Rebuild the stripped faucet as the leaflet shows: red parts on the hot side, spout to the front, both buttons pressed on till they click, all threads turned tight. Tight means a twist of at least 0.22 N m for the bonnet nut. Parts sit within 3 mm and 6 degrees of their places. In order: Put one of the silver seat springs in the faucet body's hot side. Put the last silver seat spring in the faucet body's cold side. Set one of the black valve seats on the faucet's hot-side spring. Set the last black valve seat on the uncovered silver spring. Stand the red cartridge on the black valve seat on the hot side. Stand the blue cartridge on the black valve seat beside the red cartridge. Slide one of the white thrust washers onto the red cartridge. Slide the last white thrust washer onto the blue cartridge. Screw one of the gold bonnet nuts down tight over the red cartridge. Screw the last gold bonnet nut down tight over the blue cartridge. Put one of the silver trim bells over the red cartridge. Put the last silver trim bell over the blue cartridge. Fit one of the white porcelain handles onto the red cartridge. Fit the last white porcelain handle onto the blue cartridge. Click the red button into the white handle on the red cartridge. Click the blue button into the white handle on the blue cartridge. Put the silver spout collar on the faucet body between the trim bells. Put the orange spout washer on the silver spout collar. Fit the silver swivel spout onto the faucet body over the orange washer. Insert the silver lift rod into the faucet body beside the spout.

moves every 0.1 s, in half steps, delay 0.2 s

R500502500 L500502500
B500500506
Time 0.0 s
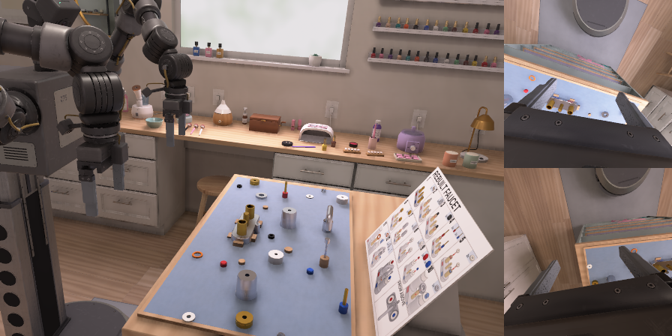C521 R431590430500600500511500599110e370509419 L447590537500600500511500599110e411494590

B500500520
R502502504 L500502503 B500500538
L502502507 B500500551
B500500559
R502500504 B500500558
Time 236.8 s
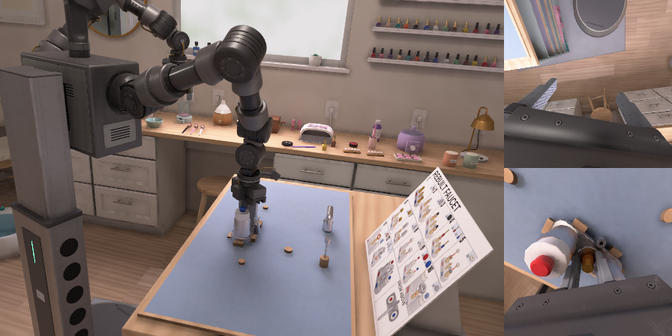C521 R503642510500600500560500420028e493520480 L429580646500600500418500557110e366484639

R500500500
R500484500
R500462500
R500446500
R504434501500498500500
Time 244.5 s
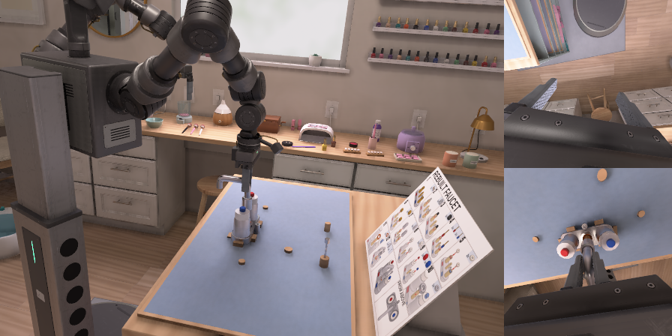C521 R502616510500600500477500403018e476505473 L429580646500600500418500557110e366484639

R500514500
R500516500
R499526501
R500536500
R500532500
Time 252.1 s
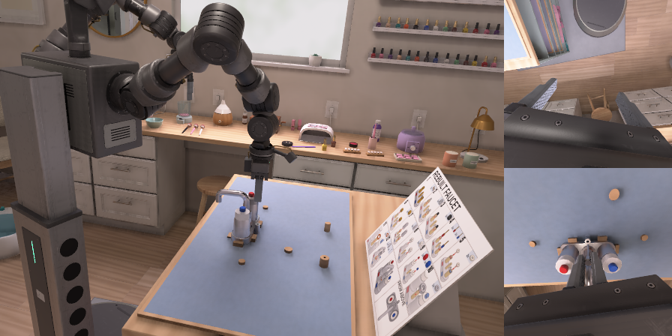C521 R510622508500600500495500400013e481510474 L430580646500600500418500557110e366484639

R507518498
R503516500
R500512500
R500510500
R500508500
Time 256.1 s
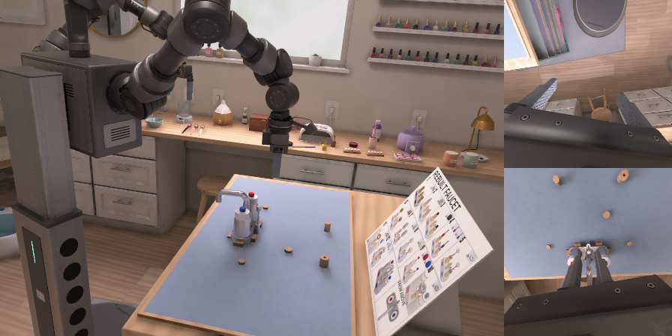C521 R522600505500600500496500400024e474499478 L430580646500600500418500557110e366484639

hold
hold
hold
hold
hold
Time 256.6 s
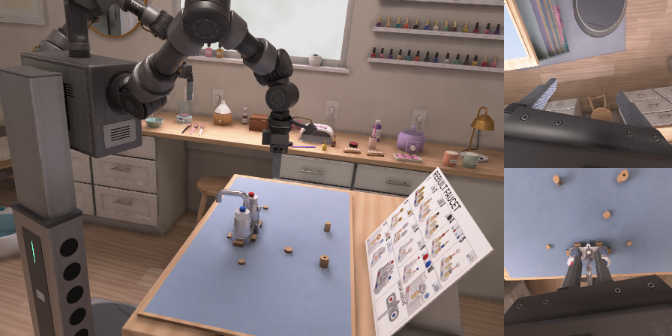C521 R522600505500600500496500400024e474499478 L429580646500600500418500557110e366484639

done
